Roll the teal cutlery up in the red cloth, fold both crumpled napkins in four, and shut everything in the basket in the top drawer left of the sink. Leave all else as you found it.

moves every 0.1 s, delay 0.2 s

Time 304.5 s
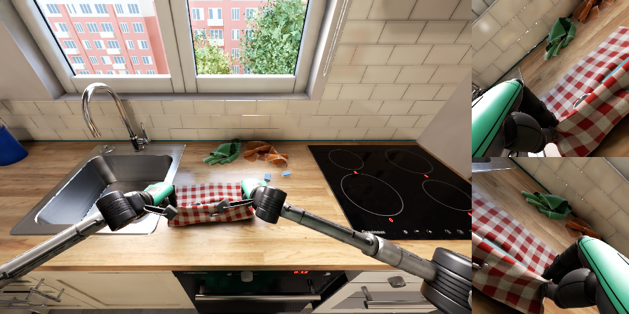C540 R509626338495599516486483597000t515540625i521552626m503548626r487547622l472549609e592587269 L449624333506598517487518402000t509459624i518450625m502449628r488453622l472451609e384578238 E500539

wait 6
R500500501501500500500 L500500501
R500499503 L500500503501500500500
R500500506502500501500 L500500506502500500500
R500499509504500501500 L500499508504500500500
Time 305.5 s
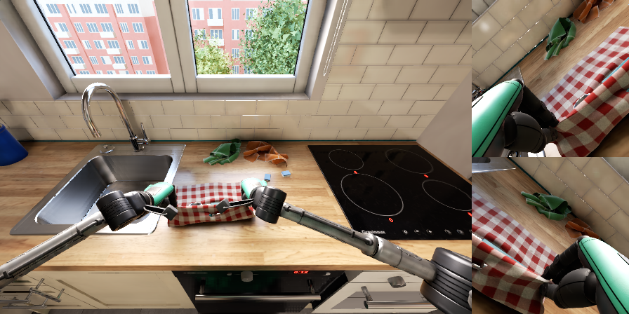C540 R508626338495598517485482597000t515540625i521552626m503548626r487547622l472549609e592587269 L449624334506598517487518402000t509459624i518450625m502449628r488453622l472451609e385578238 E500539

R501500510505500501500 L500499510504500500500
R501500511505500501500 L500500511505500499500
R501501511505500501500 L500501512505500499500
R500501511505500501500e499498502 L500502511505499500500
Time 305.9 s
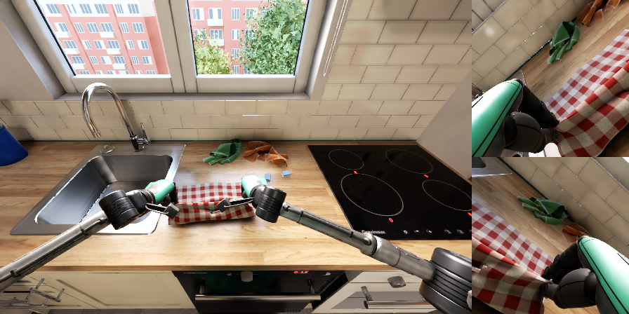C540 R508626342493597522486477596000t515540625i521552626m503548626r487547622l472549609e592587269 L449624337506597522487522403000t509459624i518450625m502449628r488453622l472451609e386580238 E500539

R500502511505500501500 L500503511505499500500
R500503512504500501500 L500503511505500499500
R500504510504500500500 L500504511504500499500
R500503509504500500500 L500503509504500499500
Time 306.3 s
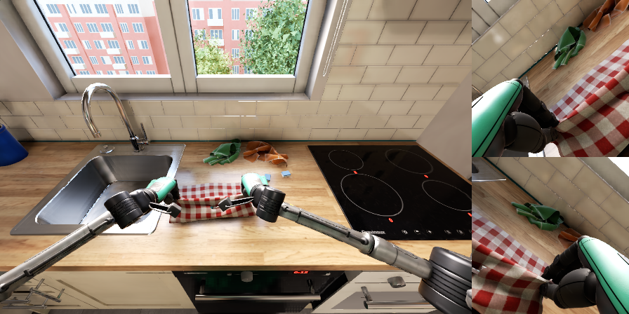C540 R508627347492596528486471595000t515540625i521552626m503548626r487547622l472549609e592587269 L449625342507596529488529405000t509459624i518450625m502449628r488453622l472451609e388583239 E500539

R500502506503500501500 L500503507503500500500
R500501504502500501500 L500501504502500500500
R500500502 L500500502
R500500501501500500500
